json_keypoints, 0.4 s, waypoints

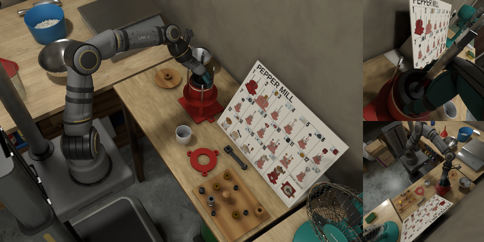R 554 54 171, 27 6 -96, 17 -98 -2, 70, tips 12 -2 104, 18 81 106, 3 82 105. Base. Camera -2 -683 1183, 31 49 -81, 84 -54 0
{"arm": {"points": [521.0, 46.4, 286.0, 545.7, 98.5, 171.5, 561.3, 9.5, 170.0], "thumb": [11.9, -1.7, 104.2], "index": [18.3, 80.5, 105.5], "middle": [3.1, 82.0, 105.3]}, "base": [0.0, 0.0, 0.000]}

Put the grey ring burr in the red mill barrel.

{"arm": {"points": [520.8, 45.5, 286.6, 545.3, 98.0, 172.1, 561.0, 8.2, 170.6], "thumb": [11.7, -3.1, 104.2], "index": [18.3, 81.6, 105.5], "middle": [3.1, 83.0, 105.3]}}
